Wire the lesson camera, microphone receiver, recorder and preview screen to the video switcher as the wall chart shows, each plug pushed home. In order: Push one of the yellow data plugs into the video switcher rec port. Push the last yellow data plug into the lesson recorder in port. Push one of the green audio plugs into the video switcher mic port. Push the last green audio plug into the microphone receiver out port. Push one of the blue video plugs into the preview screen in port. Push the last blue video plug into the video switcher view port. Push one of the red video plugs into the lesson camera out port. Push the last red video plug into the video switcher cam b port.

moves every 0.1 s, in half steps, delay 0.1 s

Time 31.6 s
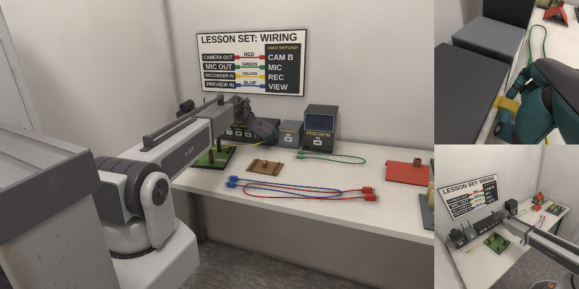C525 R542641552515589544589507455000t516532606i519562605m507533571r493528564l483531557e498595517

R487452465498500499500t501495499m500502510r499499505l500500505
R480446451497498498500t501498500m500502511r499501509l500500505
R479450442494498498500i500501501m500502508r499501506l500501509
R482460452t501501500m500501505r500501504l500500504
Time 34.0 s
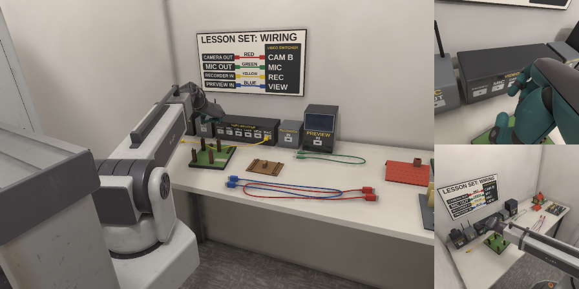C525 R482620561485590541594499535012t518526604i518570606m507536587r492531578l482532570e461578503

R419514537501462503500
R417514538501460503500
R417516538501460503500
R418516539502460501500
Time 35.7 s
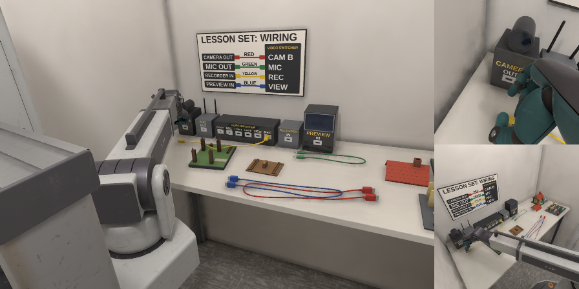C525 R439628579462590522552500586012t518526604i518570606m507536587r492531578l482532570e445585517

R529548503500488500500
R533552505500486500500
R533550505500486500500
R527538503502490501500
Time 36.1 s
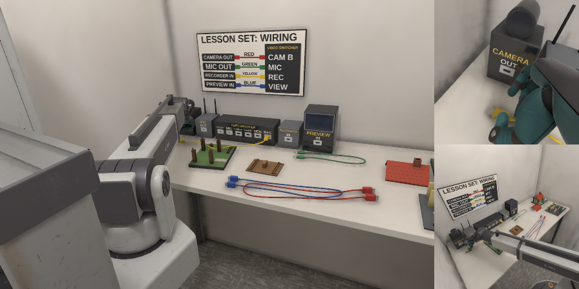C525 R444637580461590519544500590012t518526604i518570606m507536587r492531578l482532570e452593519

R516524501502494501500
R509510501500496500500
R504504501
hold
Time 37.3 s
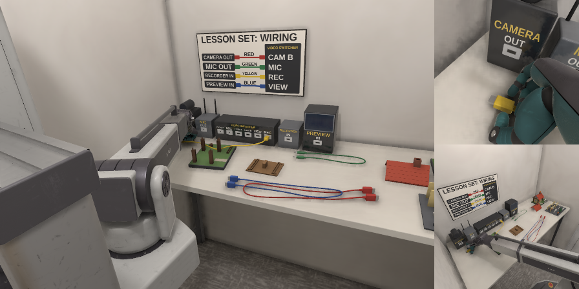C525 R445650582461590520545500589012t518526604i518570606m507536587r492531578l482532570e452604521

hold
Ri499500500
hold
Rt500502500i499499500
Rt500505500i500496500
hold
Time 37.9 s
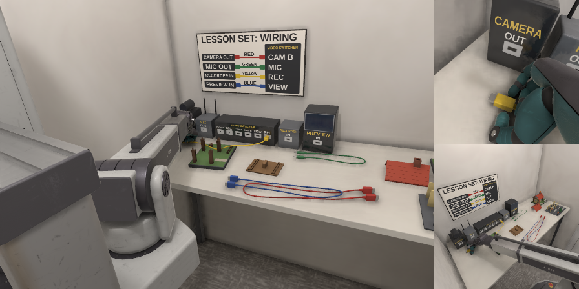C525 R445651582461590520545500589011t518527604i517569605m507536587r492531578l482532570e452605521

Ri501496500
Rt500502500i501496500
Ri501496500
Rt500502500i500496500
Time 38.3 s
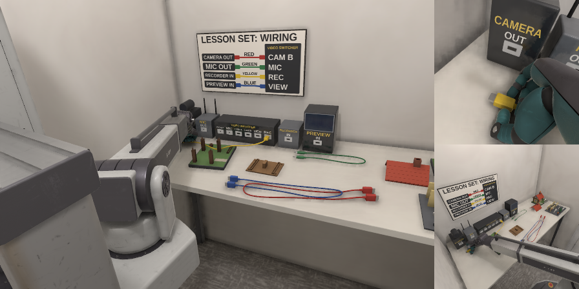C525 R445651582461590520545500589004t518531604i518564605m507536587r492531578l482532570e452605521

R502502501t500503500i500495499
Rt500503500i500498500
Rt500502498i501496498
Rt500509495i502490494m500499497r500499496l501500498
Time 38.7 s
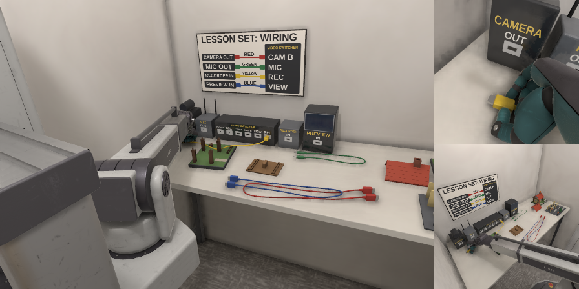C525 R445651582461590520545500589001t518532604i518561605m507536587r492531578l482532570e452605521

Rt501515492i503485490m500498496l501499496
Ri503486492m500498496r500499496l502499496
R502496501t501516492i503486492m500498496r500499496l502499496
R502490501t501517491i503485491m500498496r500499496l502500496
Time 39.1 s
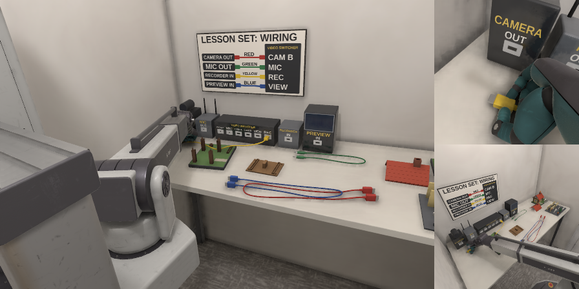C525 R445651582461590520545500589000t518533604i519559603m507534583r492530574l483531566e452605521

R503484499t501515492i503487492m500499496r500499496l501499496
R503482499t501510494i502491495m500499496r500499496l501499496
R503478499t500507496i501493497m500499496r500499496l500499496
R500476500m500499496r500499496
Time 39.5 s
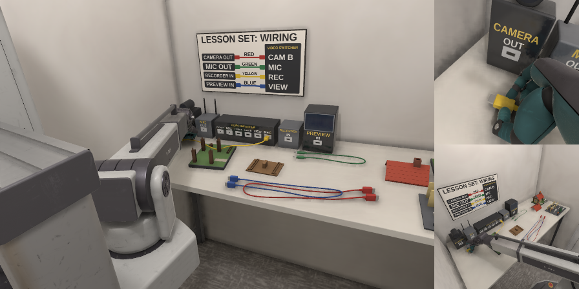C525 R445648582461590520545500589000t518534605i519560604m507533578r492529570l484530561e452602521

R500474500i501492496m500499496r500499496l500501498
R503474499m500499496r500500496
R503482499
Rt501507496m500500498r500500497l500501499
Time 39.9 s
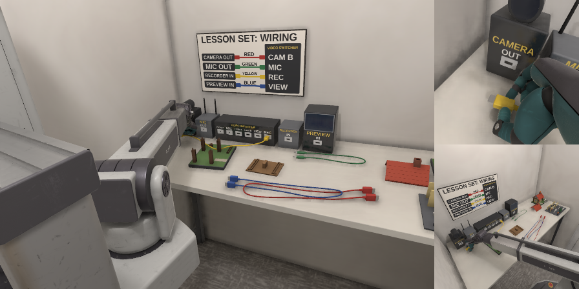C525 R445643582461590520545500589000t517534605i518560605m507531573r492528566l483531557e452598521

hold
hold
R508490498500504500500m500501498r499501498
R516476494500510500500
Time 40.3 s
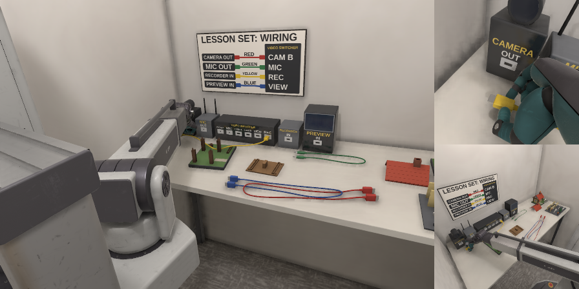C525 R445642582461590520545500589000t518534605i518560605m507531572r492528564l483531556e452597521

R525458488500516500500
R532442485500520500500
R540430484500526500500i502491494r500500499
R545424480500528500500t501509494i503489493
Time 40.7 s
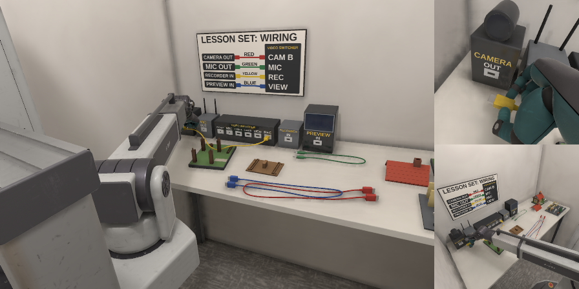C525 R450632580464590525557500582000t518534605i518560605m507532570r492529564l483531556e453590518

R549422478500530500500t501511493i503488492
R552426477500532500500t501513493i502487492
R555436476500534500500t501514492i499486491
R559444477498536499500t502516490i499485490
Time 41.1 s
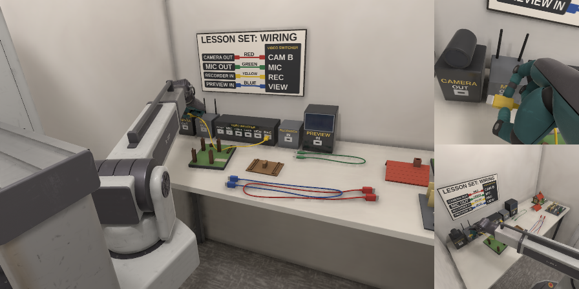C525 R461615575470590533574500567000t517534605i521559604m507532570r492529564l483531556e454576513

R563450475498536499500
R564454473498536499500
R564456473500538500500
R564458473500538500500
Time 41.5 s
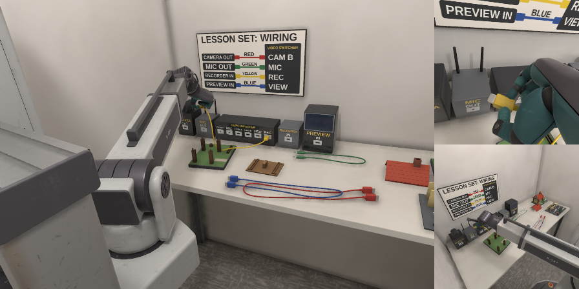C525 R475605569480590539589500545000t518534605i519559603m507532570r492529564l483531556e457567510

R564460473499538497500
R568464471498536499500
R573474467498536499500
R580486464498534499500
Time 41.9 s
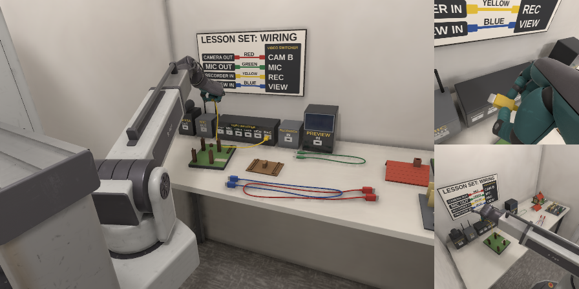C525 R489596563491590543598500519000t518534605i519559603m507532570r492529564l483531556e461559509

R583498462498532499500
R587506457500532500500
R589510454500532500500
R591512455498530499500
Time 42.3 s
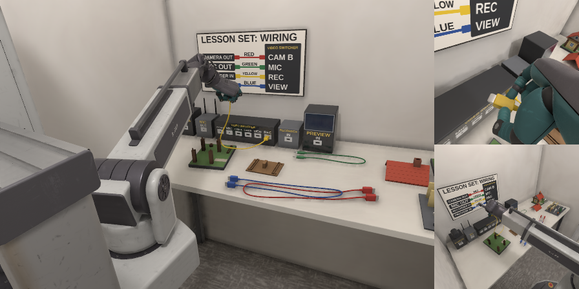C525 R507596554502590544600501494000t518534605i519559603m507532570r492529564l483531556e471558507

R591514455498530499500
R588514456498530499500
R585522456498528499500
R580530457498524499500
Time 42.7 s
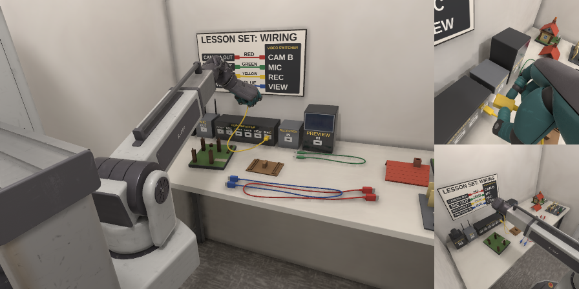C525 R527599544512590542596500473000t518534605i519559603m507532570r492529564l483531556e483560505

R572542457500518500500
R568552457500514500500
R564558459498510499500
R561560459498510499500
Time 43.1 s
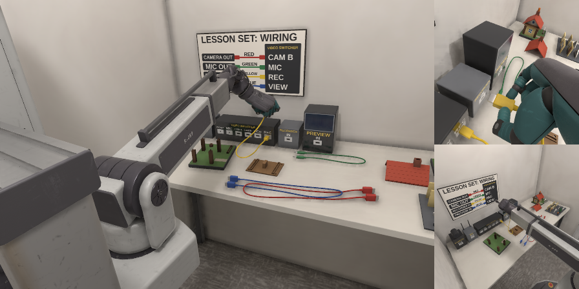C525 R542609535517590540592501461000t518534605i519559603m507532570r492529564l483531556e494568501

R552562463502508501500
R542564466502508504500
R530562474500508507500
R517556482500506507500
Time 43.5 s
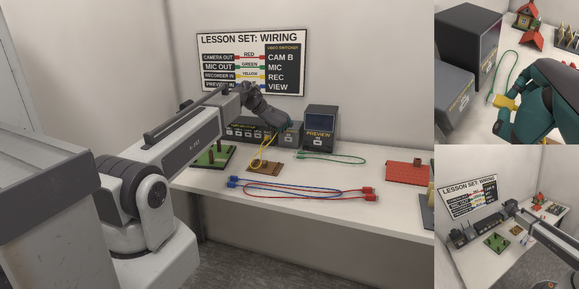C525 R553622527518590540589503455000t518534605i519559603m507532570r492529564l483531556e503579495

R507542490500504507500
R502528494t502514491i503487492
R501514498t501513492i502488493
Rt500508495i501492496
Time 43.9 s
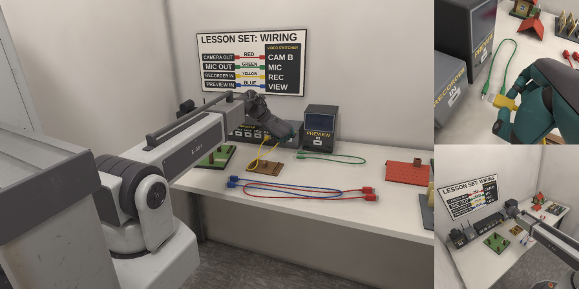C525 R554631525515591540588506453000t518534605i519559603m507532570r492529564l483531556e506585494

Rt500507496
Rt501507495
Ri501492496
hold
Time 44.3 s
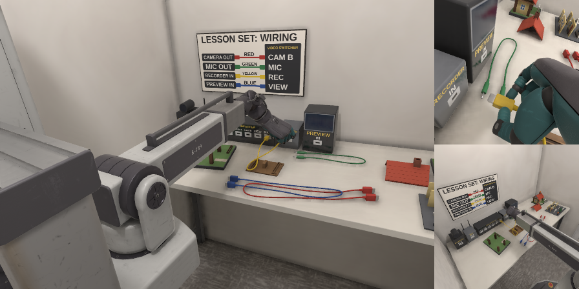C525 R554631525515591540588506453000t518534605i519560604m507532570r492529564l483531556e506586494

hold
R504504505501502503500
R506512509499504502500
R509522518499506502500
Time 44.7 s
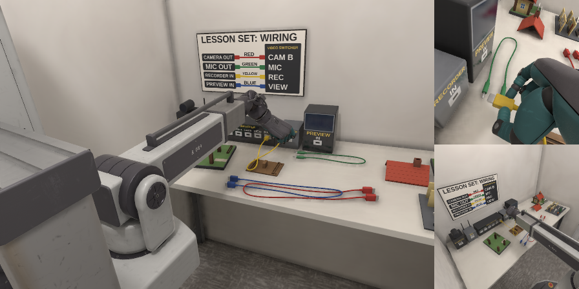C525 R554631526515591540587507452000t518534605i520560604m507532570r492529564l483531556e507586495

R514528526499508502500
R516530530499510502500
R515530527497510501500
R510524521497508501500
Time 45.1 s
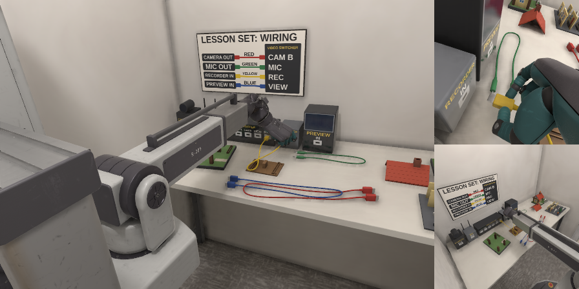C525 R557638531516591538584507446000t518534605i520560604m507532570r492529564l483531556e510590502

R507514514
R504506505
hold
hold
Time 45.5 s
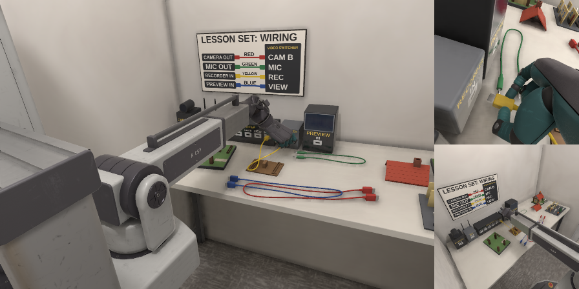C525 R558640534517592536583507444000t518534605i520560604m507532570r492529564l483531556e511593507

hold
R510502514503490499500
R516504526506482499500
R516504523506486499500t501507496i501490494
R509502516t501509495i501489493
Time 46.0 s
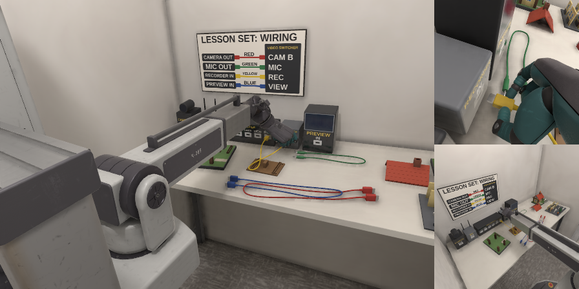C525 R559641536515591539586507450000t518534605i520560604m507532570r492529564l483531556e513594507

R507500512t501508496i501490494
R507500512t501507496i502492495
hold
Rt502508496i502490494
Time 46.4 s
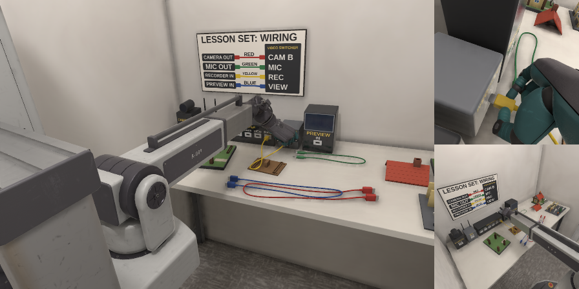C525 R561641539514590540587508452000t517534604i519560604m507532570r492529564l483531556e514594508

R504502505t502510495i502488493
Rt502511494i502487492
Rt503513493i503486491
Rt503514492i502484490
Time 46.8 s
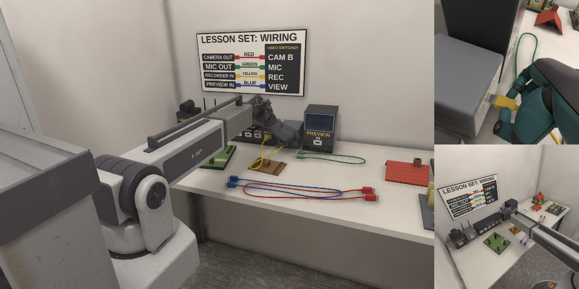C525 R561641539515590541587508452000t517534604i520560603m507532570r492529564l483531556e514594508

Rt504515491
hold
Rt503511494i501489494
R499500497t503513492i502487492
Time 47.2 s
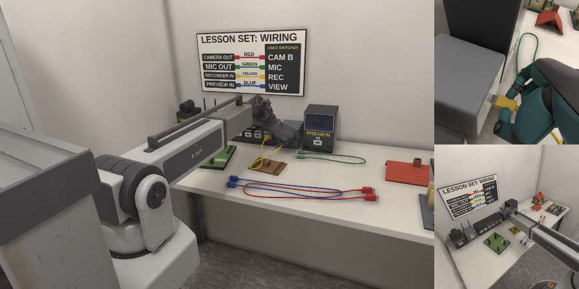C525 R561641540514590541587508452000t517534605i520559603m507532570r492529564l483531556e514594508

R496500488t504515491i503486491
R494500484
Rt502510495i502490495
Rt501507496i501492496
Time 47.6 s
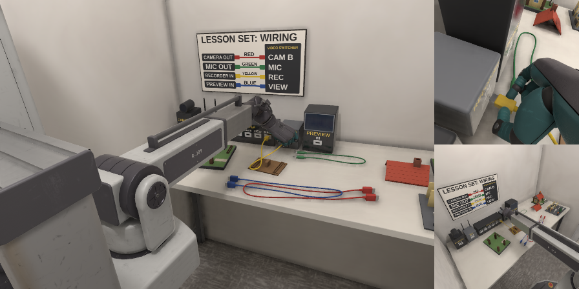C525 R560641538514590541587508452000t518534605i519560603m507532570r492529564l483531556e513594506

hold
hold
hold
R504502498500486500500
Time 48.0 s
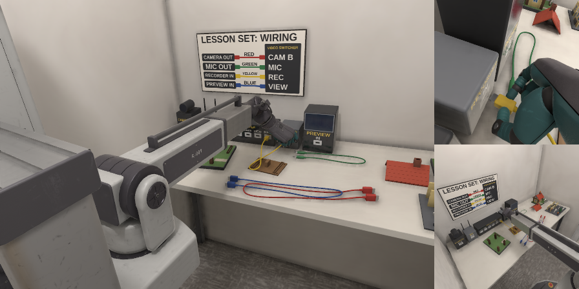C525 R560641537514590541587508452000t519533605i519560604m507532570r492529564l483531556e513594506

R506504499501476498500
R507504504503482499500t501508495i502491495
R506502509t501507496i502492496
R508500513
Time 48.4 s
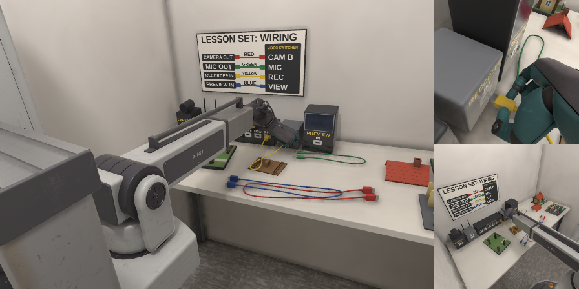C525 R560642538510590543592507462000t519533605i519560604m507532570r492529564l483531556e514595503

R508500513t500507496
Ri501492495
Rt501509495i501490494
Rt502511494i501489493
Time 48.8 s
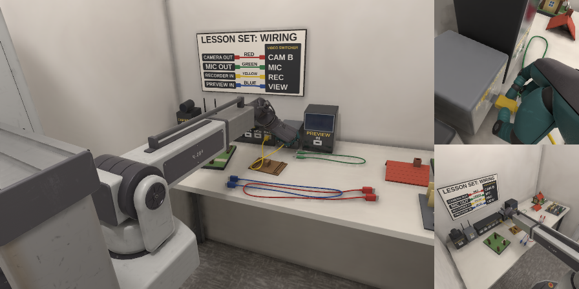C525 R561641539510590543592508463000t518533605i520560604m507532570r492529564l483531556e515595504

Rt502512493i502488493
Rt503515492i503486492
R499502494t503516490i503485490
R495502487
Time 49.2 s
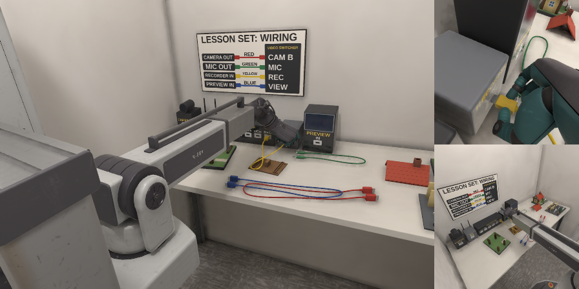C525 R561641539510590543593508463000t517533605i519560603m507532570r492529564l483531556e515595504

R495502489t502515492i503487492
Rt501509495i501491495
Rt501507496i501493497
hold
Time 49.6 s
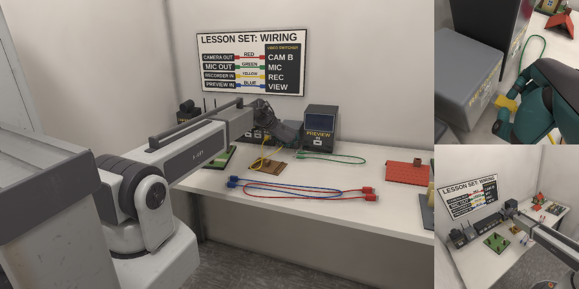C525 R560642538510590543593508463000t518533605i519559603m507532570r492529564l483531556e514595503

Ri501492496
R498496499498502499500
R497492501498504499500
R501494506
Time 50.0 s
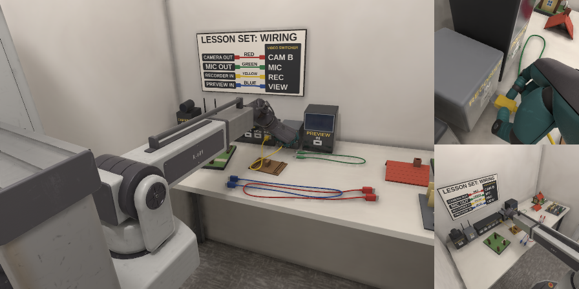C525 R560641537510590542592507462000t519533605i519560604m507532570r492529564l483531556e514595503

R505498511
R507500512
R507500512
R507500507
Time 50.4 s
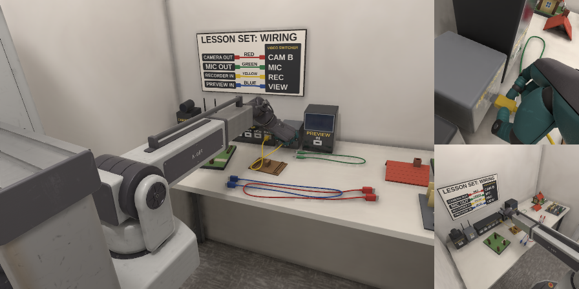C525 R561641539511590542592507461000t519533605i519560604m507532570r492529564l483531556e514594505

Rt500508496i502491495
Rt501510495i502489494
Rt501511494i502488493
Rt502515491i503485490l501500501
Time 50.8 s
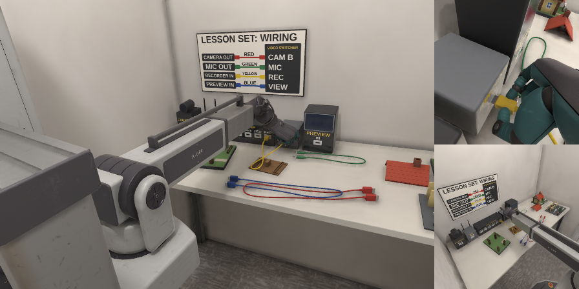C525 R561640540511590542592507461000t518533605i519560604m507532570r492529564l483531556e515594506

R502502501503500499500t503520487i505481486
R502502501507502497500t503521486i505480485
R504502505506502499500
R504500508502502501500t503520488i504483488
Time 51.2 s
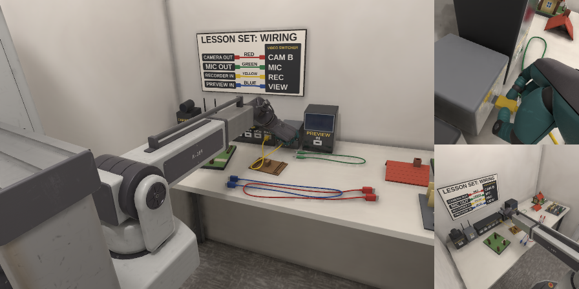C525 R561640540512589544592507461000t518533605i519559603m507532570r492529564l483531556e514595505

R507500512501502503500t503521486i504481486
R507502514
R509502516501500503500
R509502518
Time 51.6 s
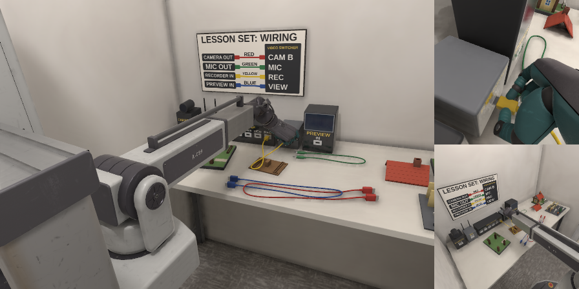C525 R561640541512589545591508459000t516534605i519559603m507532570r492529564l483531556e515594506

R509504518499500502500
hold
Rt505522485
R507504512
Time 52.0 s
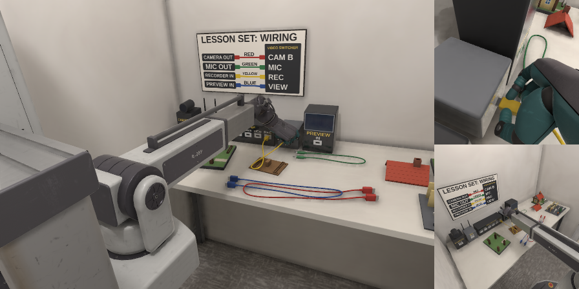C525 R562640541511589545590509458000t515534605i519559603m507532570r492529564l483531556e516594507

hold
hold
R504504505499500497500
R500504500499500494500
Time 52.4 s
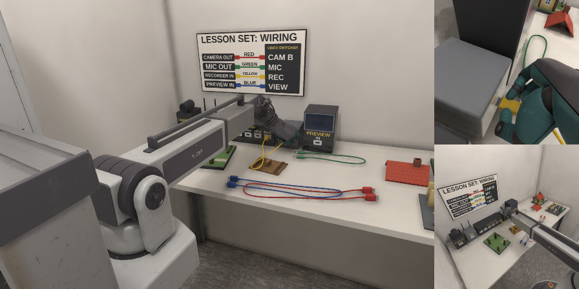C525 R562640541512589545590509458000t515534605i519559603m507532570r492529564l483531556e516594507

R500506500502500494500
R500508500506500494500
hold
hold
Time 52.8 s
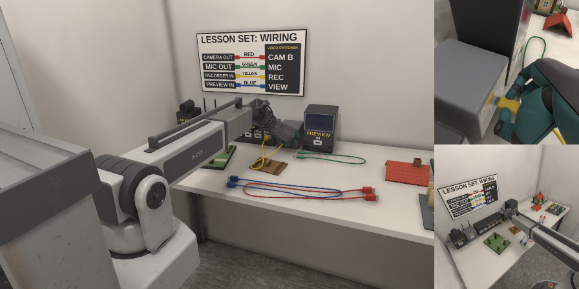C525 R562641541516587548591506458000t516534605i520559603m507532570r492529564l483531556e514596505

hold
hold
R502502504499504502500
R502500504496508502500
R503500507496506502500
